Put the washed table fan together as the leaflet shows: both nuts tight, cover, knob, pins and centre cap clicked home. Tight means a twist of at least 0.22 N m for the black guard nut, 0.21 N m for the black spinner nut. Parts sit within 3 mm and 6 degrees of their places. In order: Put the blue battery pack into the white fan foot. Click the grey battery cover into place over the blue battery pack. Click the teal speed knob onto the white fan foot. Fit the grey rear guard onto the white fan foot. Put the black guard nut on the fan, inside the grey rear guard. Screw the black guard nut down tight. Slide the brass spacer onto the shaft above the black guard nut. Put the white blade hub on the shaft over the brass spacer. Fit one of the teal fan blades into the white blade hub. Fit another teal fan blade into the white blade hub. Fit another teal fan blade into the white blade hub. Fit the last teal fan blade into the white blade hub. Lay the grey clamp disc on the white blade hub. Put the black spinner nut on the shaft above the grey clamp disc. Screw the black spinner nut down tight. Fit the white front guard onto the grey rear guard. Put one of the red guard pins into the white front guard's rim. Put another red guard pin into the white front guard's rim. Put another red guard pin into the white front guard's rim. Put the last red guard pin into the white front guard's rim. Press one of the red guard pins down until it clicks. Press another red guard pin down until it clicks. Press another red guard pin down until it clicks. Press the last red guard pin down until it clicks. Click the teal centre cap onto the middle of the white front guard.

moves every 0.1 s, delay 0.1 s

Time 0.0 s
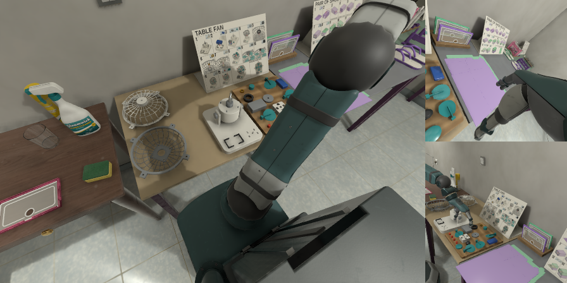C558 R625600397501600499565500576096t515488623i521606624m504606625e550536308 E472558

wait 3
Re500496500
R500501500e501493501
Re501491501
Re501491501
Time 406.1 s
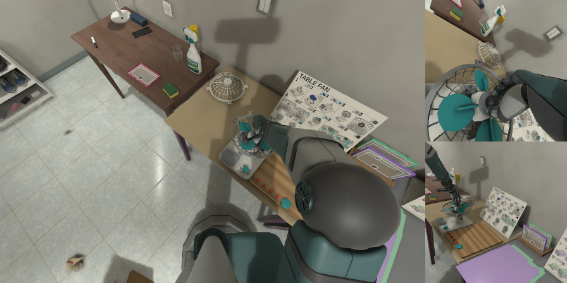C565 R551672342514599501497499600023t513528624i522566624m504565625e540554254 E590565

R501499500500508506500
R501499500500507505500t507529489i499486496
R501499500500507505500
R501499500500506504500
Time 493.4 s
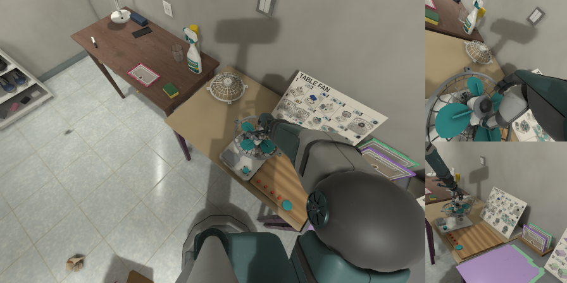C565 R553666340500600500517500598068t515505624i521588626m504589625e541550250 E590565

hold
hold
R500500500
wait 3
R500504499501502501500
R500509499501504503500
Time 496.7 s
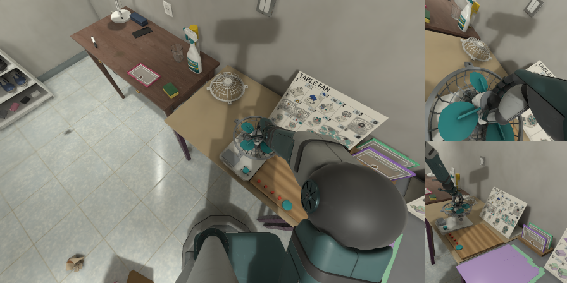C565 R554674340496600502524499597049t521514625i521578625m503579625e542554254 E590565

R497499500500496497500
hold
hold
hold
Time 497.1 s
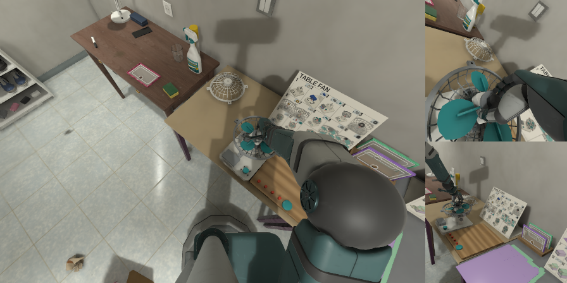C565 R554674340499600502519498598048t523515625i521578625m504577624e542554254 E590565

hold
R497499500
R496499500
hold
R496499500
hold
hold
R496499500
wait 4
R496499500500498499500
R496499500500497498500
R496499500500495497500
R496499500500494496500
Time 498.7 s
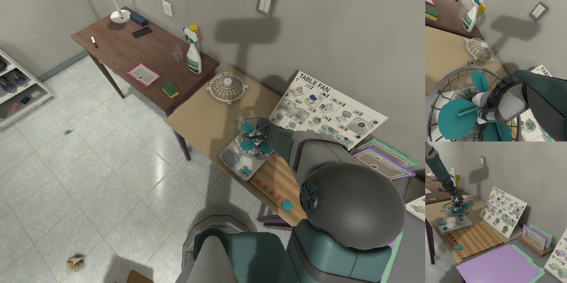C565 R553674340500600502518498598047t523515625i521578625m504577624e542554254 E590565

R496499500499494496500
hold
hold
R498501500500499499500t495530492i499479495m501489499
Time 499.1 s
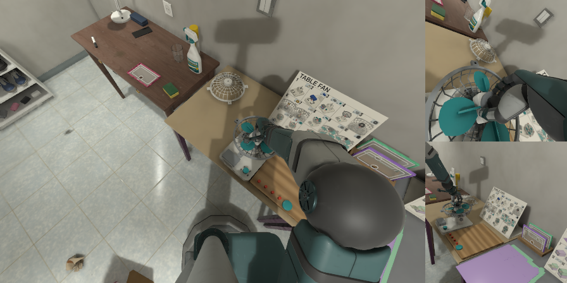C565 R553674340504600501512498599042t522518624i522575625m504575624e542554254 E590565

Rt498523493i499483496
hold
Rt499526492i498483495m501489497
hold
Rt499527491i498482495
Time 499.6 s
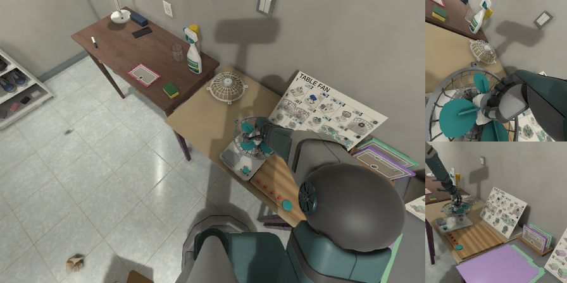C565 R552673340504600502511498599034t519523624i522571625m504574625e541554254 E590565

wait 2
R501505499500498498500
R501505498499496497500
R500505499499496497500
R500505499499496497500
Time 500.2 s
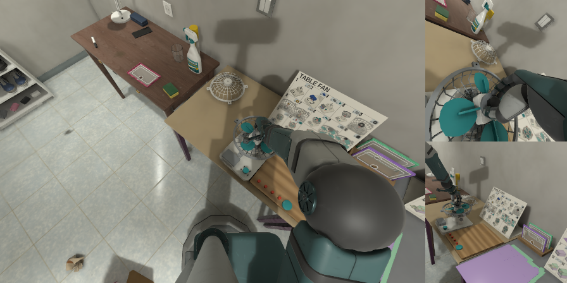C565 R552673340506600501508498600034t520523624i522571625m504574625e541554254 E590565

R501505499500497498500
R501505499
hold
hold
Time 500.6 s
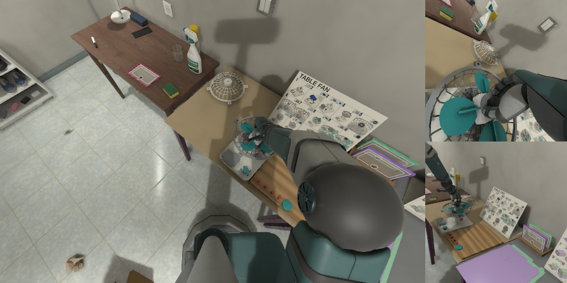C565 R552673340509600502505498600034t520523624i521571625m504574625e541554254 E590565

hold
hold
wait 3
R501505499500499499500
R501505499500498499500
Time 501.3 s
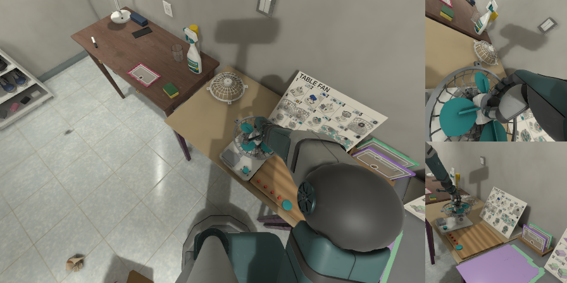C565 R552673340509600502505498600035t519523624i521571625m504574625e541554254 E590565

R501505499500498498500
hold
R502505499500499499500
hold
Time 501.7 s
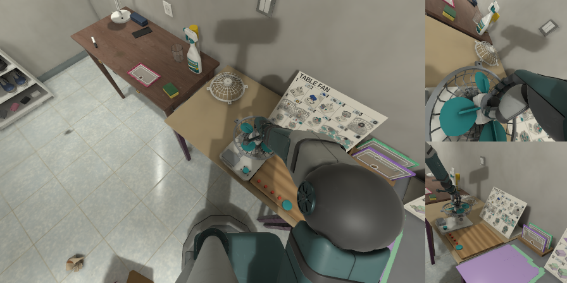C565 R552673340510599502503498600035t519523624i521571625m504574625e541554254 E590565

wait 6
Rt499524493i499484496m500490497
Rt497510498i499496499m500499499
Rt496490501i499511501m500509500
R502505499t496482500i500517500m500512500
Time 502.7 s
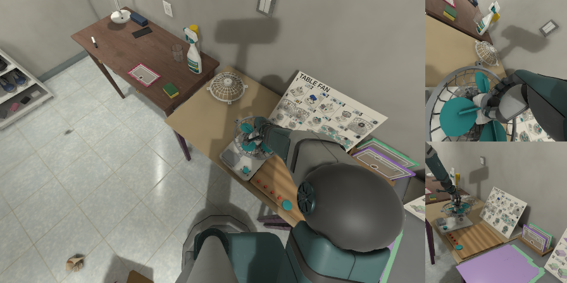C565 R552673340511599502502498600035t519523624i521571625m504575625e541554254 E590565

Rt496479500i500519500m500514500
Rt496479500i500510500m500507500
Rt499493500i500502500
Rt500501500
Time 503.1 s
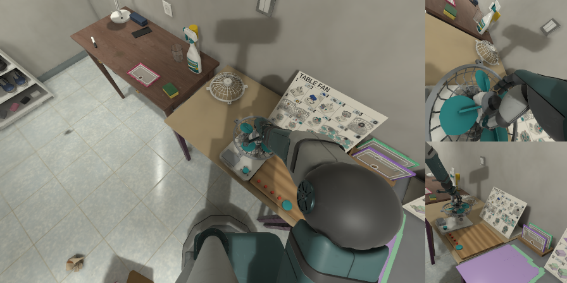C565 R552674340511599501502498600072t515502624i521590626m504588625e541554254 E590565

R499496500
R499490500
R500482500500502502500
R501475500499507506500
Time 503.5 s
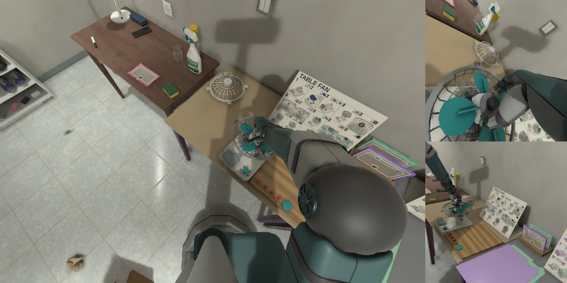C565 R552671340511599502502498600069t515505624i521588625m504588625e541553253 E590565

R503473500499511508500
R503480500500510507500
R501489500500507505500
R500495500
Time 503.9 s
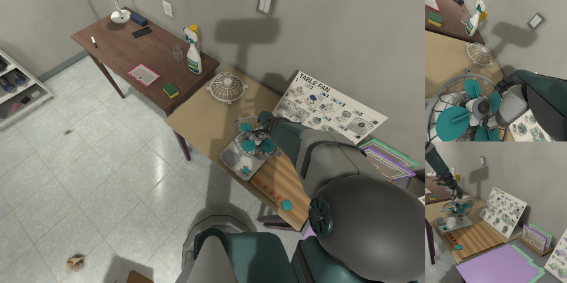C565 R552662340501600500516499599069t515505624i521588625m504588625e540548248 E590565

hold
hold
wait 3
R502501499
hold
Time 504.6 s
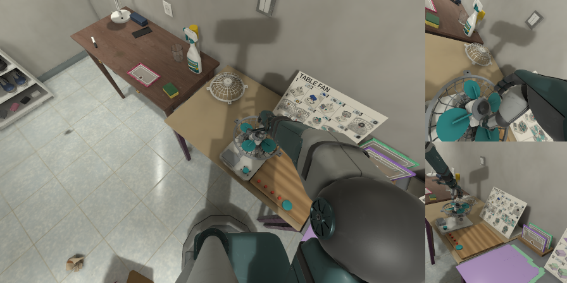C565 R552661340500600500517500599069t515505624i521588625m504588625e540548248 E590565

hold
R501500500
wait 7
Rt500501500i500499500m500499500
hold
hold
Rt500501500
hold
hold
B500500498
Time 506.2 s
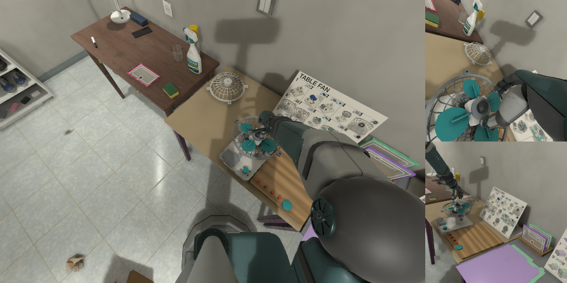C565 R553661340500600500517500598067t515506624i521588625m504587625e541548248 E590565

B500500489
B500500477
B500500464
R501500499 B500500453
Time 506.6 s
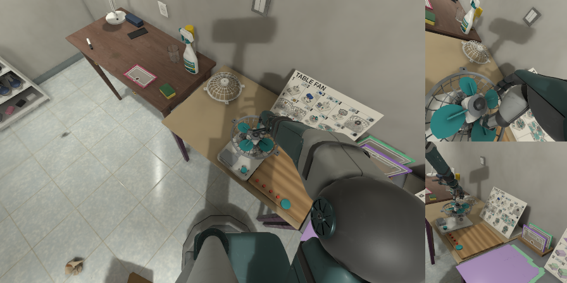C565 R553661340500600500517500598067t515506624i521588625m504587625e541548248 E590565

B500500443
R501500500 B500500435
B500500429
B500500425
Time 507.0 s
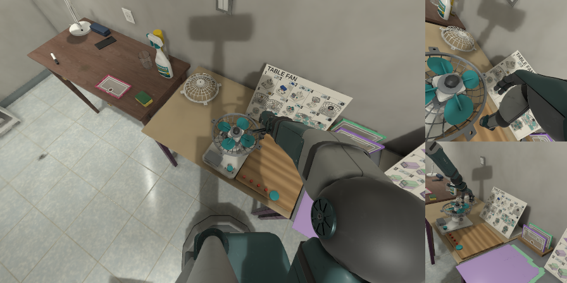C565 R553661340500600500517500598067t515506624i521588625m504587625e541548248 E590565

B500500422
R501500499500501500500 B500500421
B500500423
R500499499500500500500 B500500426
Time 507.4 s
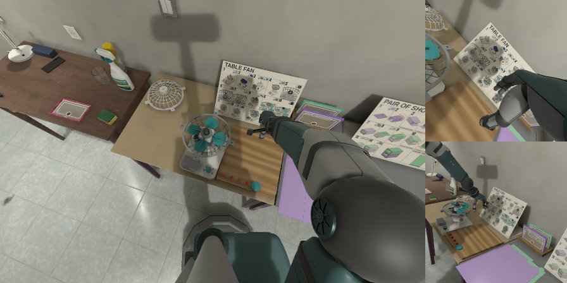C565 R554661340500600500518500598067t515506624i521588625m504587625e541548248 E590565

B500500432
B500500440
R500500500 B500500449
B500500459
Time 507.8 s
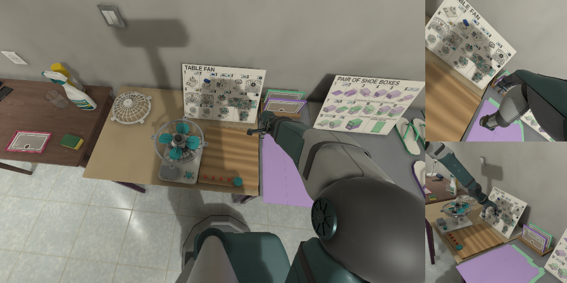C565 R553661340500600500518500598067t515506624i521588625m504587625e542548247 E590565

R499500500 B500500471
B500500484
R499500500 B499500494
B495500500
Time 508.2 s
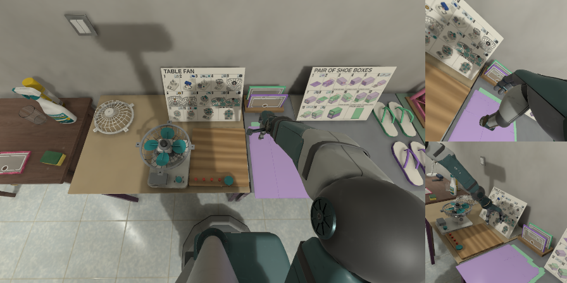C565 R553661340500600500518500598067t515506624i521588625m504587625e541548248 E590565

B488500501
B480500501
B473500500
B467500500
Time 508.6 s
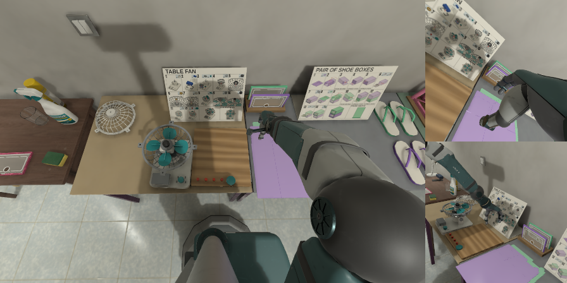C565 R553661340500600500518500598067t515506624i521588625m504587625e540548248 E590565

B461500500
B454500500
B448500500
B443500500
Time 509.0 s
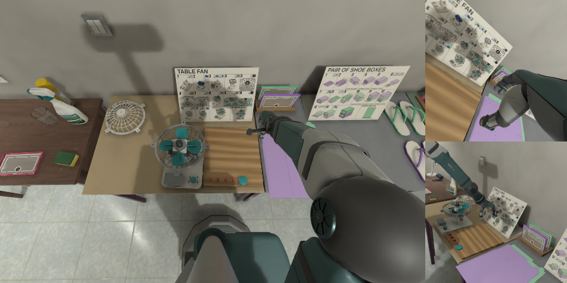C565 R553661340500600500518500598067t515506624i521588625m504587625e540548248 E590565

B439500500
B435500500
B432500500
B429500500
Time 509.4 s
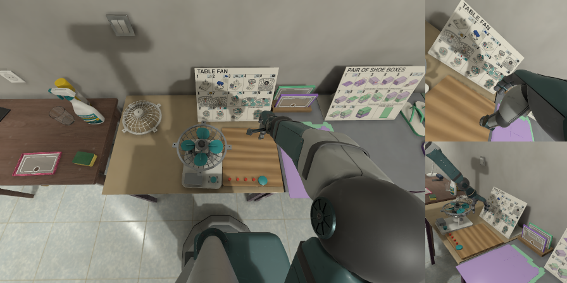C565 R553661340500600500518500598067t515506624i521588625m504587625e540548248 E590565

B427500500
B427500500
B427500499
B427500499
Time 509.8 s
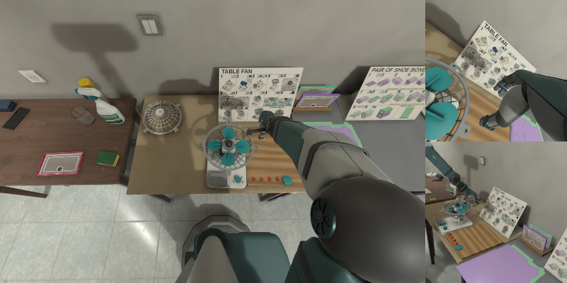C565 R553661340500600500518500598067t515506624i521588625m504587625e541548248 E590565

B428500500
B430500500
R500500500 B432500500
B435500500
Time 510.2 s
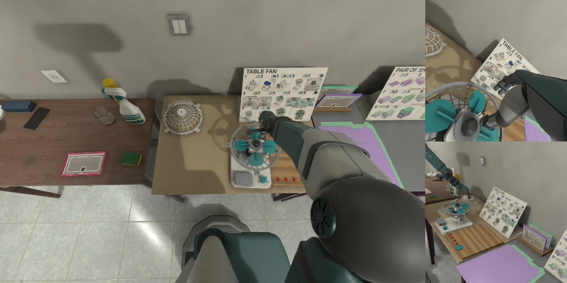C565 R553661340500600500518500598067t515506624i521588625m504587625e541548248 E590565

B440500500
B444500500
B449500500
B455500500
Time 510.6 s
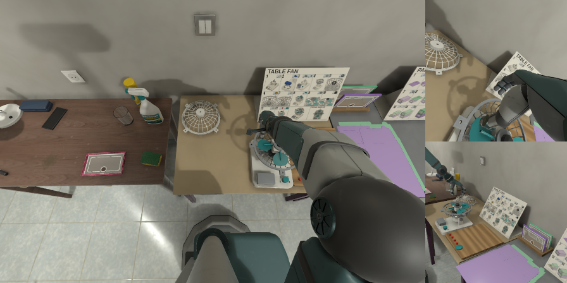C565 R553661340500600500518500598067t515506624i521588625m504587625e541548248 E590565

B461500500
B468500499
B475500499
B481500500
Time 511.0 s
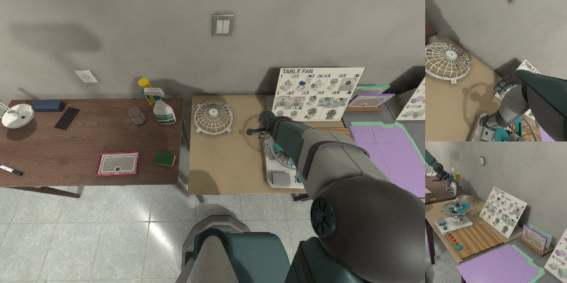C565 R553661340500600500518500598067t515506624i521588625m504587625e541548248 E590565

B488500500
B496500502
B500500511
B501500527
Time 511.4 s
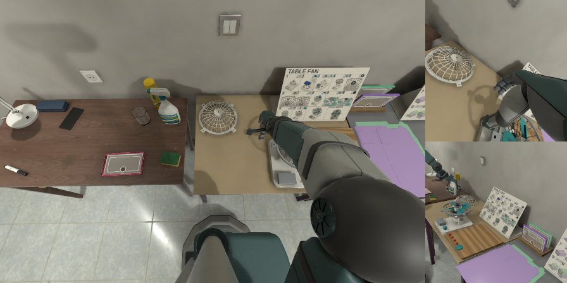C565 R553661340500600500518500598067t515506624i521588625m504587625e541548248 E590565

R498500500 B500500544
B500500557
R499500500 B500500565
B500500568
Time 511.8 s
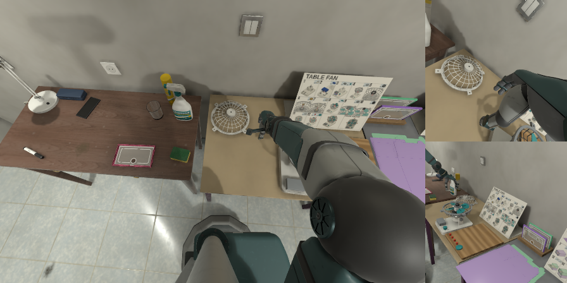C565 R553661340500600500518500598067t515506624i521588625m504587625e541548248 E590565

B500500565
B500500556
B500500542
B500500525
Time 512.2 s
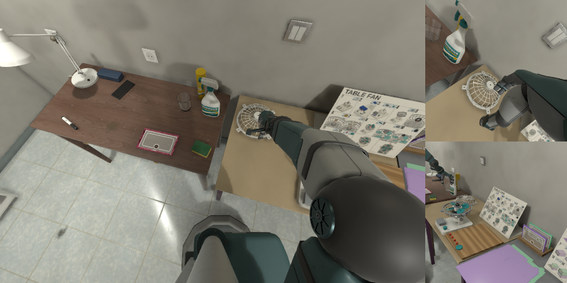C565 R553661340500600500518500598067t515506624i521588625m504587625e541548248 E590565

R501499499
hold
hold
R500500500
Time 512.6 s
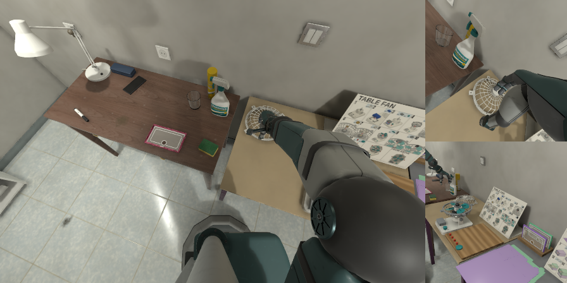C565 R553661340500600500518500598067t515506624i521588625m504587625e541548248 E590565

hold
hold
R502503503
R504507509
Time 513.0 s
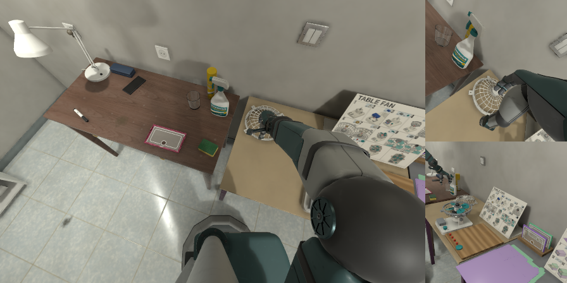C565 R553661340500600500518500598067t515506624i521588625m504587625e541548248 E590565

R509514517500501500500
R513520525
R517527532500502500500
R520531538
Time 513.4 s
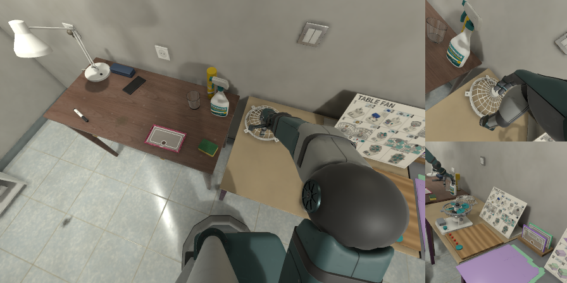C565 R557668348500600499519501598067t515506624i521588625m504587625e543555254 E590565

R523533540501502499500
R524533540501502499500
R525533539501502499500
R525532539501502499500
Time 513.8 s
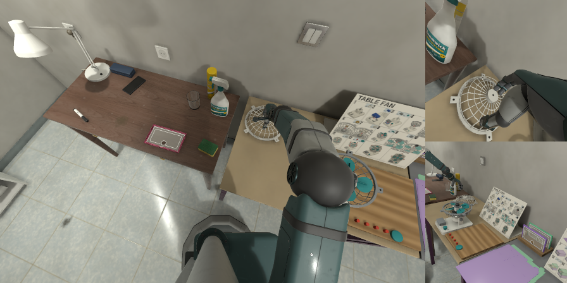C565 R567682365500600499522501598067t515506624i521588625m504587625e548574266 E590565

R523529534
R519524527502502499500
R514516519
R508509512
